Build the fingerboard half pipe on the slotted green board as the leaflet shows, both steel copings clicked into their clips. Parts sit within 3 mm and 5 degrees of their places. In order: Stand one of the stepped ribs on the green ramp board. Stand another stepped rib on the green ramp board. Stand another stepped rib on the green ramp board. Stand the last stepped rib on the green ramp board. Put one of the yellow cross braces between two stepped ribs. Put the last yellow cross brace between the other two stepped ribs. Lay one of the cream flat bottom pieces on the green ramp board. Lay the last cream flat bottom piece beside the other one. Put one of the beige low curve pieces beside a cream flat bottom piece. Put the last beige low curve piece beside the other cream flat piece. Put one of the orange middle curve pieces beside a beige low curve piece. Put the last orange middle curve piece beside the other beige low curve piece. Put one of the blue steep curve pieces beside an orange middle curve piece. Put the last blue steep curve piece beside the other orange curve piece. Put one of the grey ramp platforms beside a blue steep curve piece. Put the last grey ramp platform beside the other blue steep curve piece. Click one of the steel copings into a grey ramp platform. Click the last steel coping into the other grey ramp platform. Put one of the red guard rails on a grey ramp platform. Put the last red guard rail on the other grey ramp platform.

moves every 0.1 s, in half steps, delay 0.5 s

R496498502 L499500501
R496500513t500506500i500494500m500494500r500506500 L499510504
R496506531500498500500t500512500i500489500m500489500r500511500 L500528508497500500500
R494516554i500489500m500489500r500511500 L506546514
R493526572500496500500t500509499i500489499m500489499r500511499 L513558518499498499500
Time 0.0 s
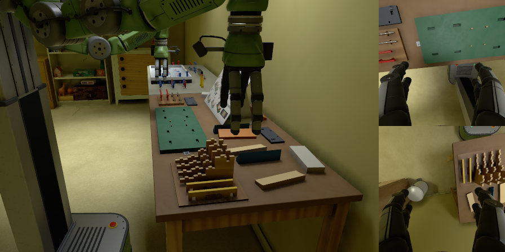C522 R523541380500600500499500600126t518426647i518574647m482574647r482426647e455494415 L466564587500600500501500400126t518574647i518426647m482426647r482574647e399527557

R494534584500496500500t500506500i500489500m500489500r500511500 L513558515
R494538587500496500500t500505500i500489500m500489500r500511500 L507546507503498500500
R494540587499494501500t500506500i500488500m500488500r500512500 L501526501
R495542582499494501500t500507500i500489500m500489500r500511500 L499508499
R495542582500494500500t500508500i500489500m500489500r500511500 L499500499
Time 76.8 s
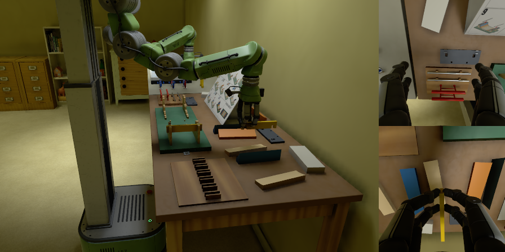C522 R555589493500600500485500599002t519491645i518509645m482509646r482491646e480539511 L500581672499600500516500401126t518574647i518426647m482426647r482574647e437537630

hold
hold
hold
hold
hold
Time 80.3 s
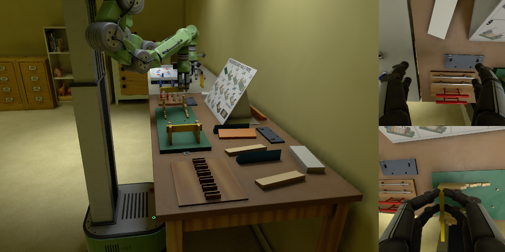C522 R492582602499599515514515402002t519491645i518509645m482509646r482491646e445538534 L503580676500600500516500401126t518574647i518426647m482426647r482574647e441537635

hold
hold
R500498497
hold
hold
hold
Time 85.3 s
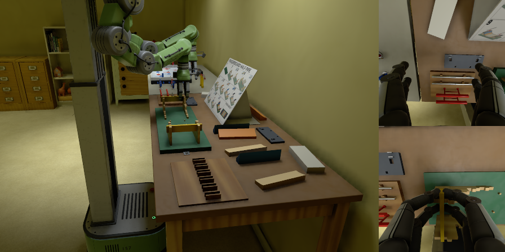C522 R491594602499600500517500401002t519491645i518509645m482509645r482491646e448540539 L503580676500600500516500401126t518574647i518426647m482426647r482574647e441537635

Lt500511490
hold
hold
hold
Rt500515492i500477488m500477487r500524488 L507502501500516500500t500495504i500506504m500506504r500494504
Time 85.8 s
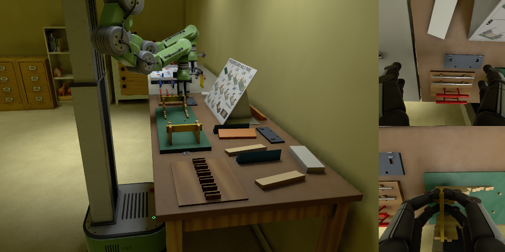C522 R491594602500600500517500401002t519491645i518509645m482509645r482491646e448540539 L503580676500600500516500401126t518590636i518410638m482410638r482590638e441537635

R499498499t501500500i500499500m500499500r500501500 L519510503500536500500t500494505i500510508m500510508r500490508
Rt500499500i500501500m500501500r500499500 L536520508501554499500t500498501i500502501m500502501r500498501
R499498499t500499500i500501500m500501500r500499500 L547528514503568497500t500496503i500507505m500507505r500493505
Rt499499499i500501499m500501499r500499499 L553528516504576496500t500487507i500520510m500520510r500480510
R499498499t500498499i500502499m500502499r500498499 L552526515503580494500t500498502i500502501m500502501r500498501
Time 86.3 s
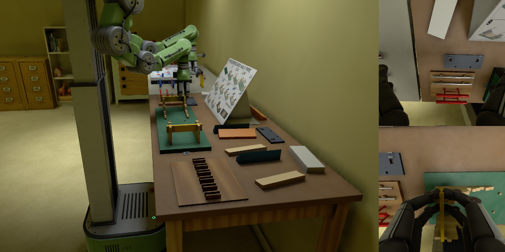C522 R491594602500600500517500401002t518491645i518509645m482509645r482491646e448540539 L503580676500600500515500401126t518600627i518398629m482398629r482602629e441537635

R497488497t500498499i500502499r500498499 L547520514503580497500t500503498i500494496m500494496r500506496
R500476494t500498500i500502500r500498500 L547518511504580498500
R508460483t500499501i500503501m500503501r500497501 L548518506503578500500
R518448465499504501500t500498501i500503501m500503501 L548518504501578501500i500498498m500498498r500502498
R540450433499518501500t500498501i500503501m500503501 L552520499500580503500
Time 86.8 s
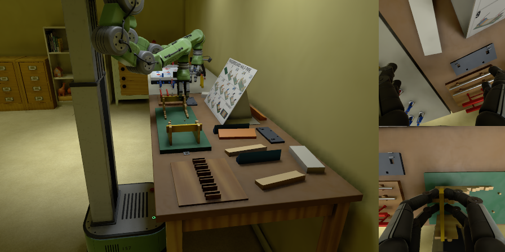C522 R491594602500600500517500401008t518488645i518512646m482512646r482488646e448540539 L514587680501600501458501409126t518589635i518414639m482414639r482586639e449541639

R560462403500532500500t500498501m500502501r500498500 L558526496499580501500
R572476387499542499500 L558532493500574500500
R573488382497546497500r500499500 L549536491500564500500
R571498378497546497500m500501500e501496490 L528532493501540499500e524506503
R567504377497548497500e508504486 L508524497e504510498
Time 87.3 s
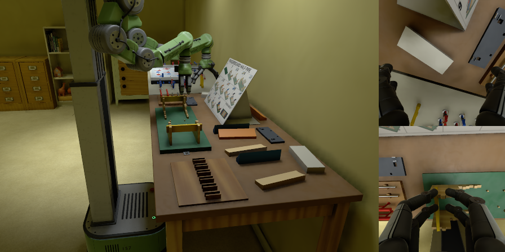C522 R494585597499600500514501401014t518485645i518515646m482515646r482484647e448536538 L528593683501600501407501462126t518596631i518404633m482404633r482596633e460542644

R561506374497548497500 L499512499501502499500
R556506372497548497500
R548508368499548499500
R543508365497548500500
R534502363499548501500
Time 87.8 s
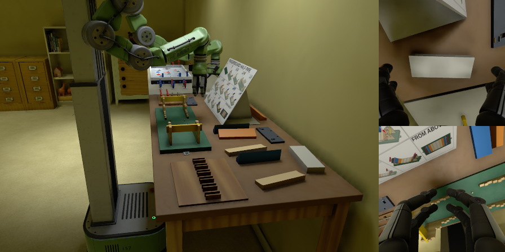C522 R514581567500600501474501403017t518483646i518516646m482516647r482483647e447534531 L540602681500600500401500515126t518596631i518404632m482404632r482596632e471540647

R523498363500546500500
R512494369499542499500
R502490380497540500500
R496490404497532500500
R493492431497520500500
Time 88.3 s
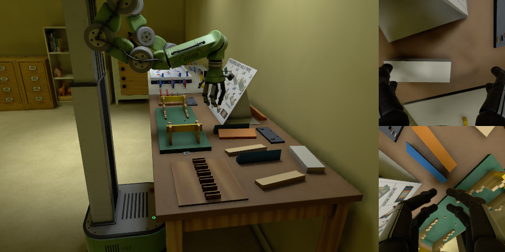C522 R527582532500600500435500424017t518483646i518516646m482517647r482483647e451535527 L540603681500600500401500515126t518596631i518404632m482404632r482596632e471541647

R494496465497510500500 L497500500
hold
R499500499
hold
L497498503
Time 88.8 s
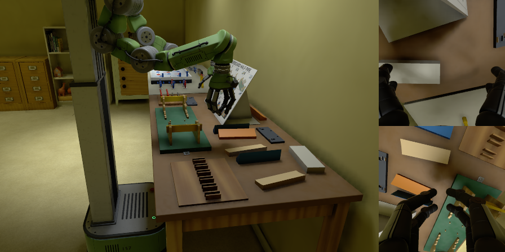C522 R529581502500600501413500451017t518483646i518516646m482517647r482483647e456534521 L540603681500600500401500515126t518596631i518404632m482404632r482596632e471541647

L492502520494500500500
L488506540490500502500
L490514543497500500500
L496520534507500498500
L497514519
